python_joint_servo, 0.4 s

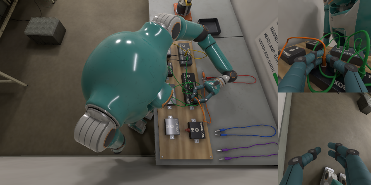R joints 21 0 123 23 91 42 21, -129 -315 360, -67 7 -74, -38 82 43, 17, tips 0 -18 145, 12 16 146, -12 16 146. L joints 35 55 -36 91 139 -87 -14, 310 149 855, -49 -86 -14, -87 50 -4, 4, tips 0 10 144, 12 -9 146, -12 -12 146. Torso joints 453. Base. Camera 193 -199 1580, -22 29 -93, 86 50 -5
right.servo_j([0.362, -0.005, 2.147, 0.395, 1.591, 0.730, 0.363])
right.gripper.move(0.017)
right.move_thumb(0.000, -0.018, 0.145)
right.move_index(0.012, 0.016, 0.146)
right.move_middle(-0.012, 0.016, 0.146)
left.servo_j([0.602, 0.965, -0.632, 1.596, 2.417, -1.511, -0.241])
left.gripper.move(0.004)
left.move_thumb(0.000, 0.010, 0.144)
left.move_index(0.012, -0.009, 0.146)
left.move_middle(-0.012, -0.012, 0.146)
torso.move(0.453)
base.move(0.000, 0.000, 0.000)

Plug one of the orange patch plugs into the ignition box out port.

right.servo_j([0.373, -0.013, 2.155, 0.418, 1.599, 0.730, 0.346])
right.move_thumb(0.000, -0.017, 0.145)
right.move_index(0.012, 0.016, 0.147)
right.move_middle(-0.012, 0.016, 0.147)
left.servo_j([0.600, 0.954, -0.641, 1.573, 2.401, -1.516, -0.255])
left.gripper.move(0.000)
left.move_thumb(0.000, -0.023, 0.122)
left.move_index(0.012, 0.018, 0.131)
left.move_middle(-0.012, 0.017, 0.131)
